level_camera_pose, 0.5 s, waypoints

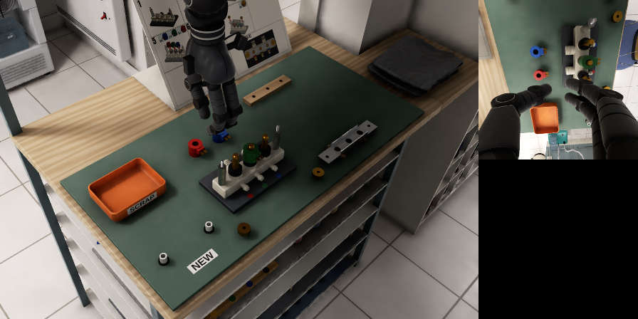R -33 632 722, 3 100 -3, 59 -4 -80, 24, tips 0 -23 175, 15 23 177, -15 23 177. Base. Camera 785, 3 72 69, 100 -4 0
R492658431503600497559496420024t500500500i500500500m500500500 B500500500

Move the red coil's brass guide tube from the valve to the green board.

R504660417503600497567495426034t500495502i500504501m500504502
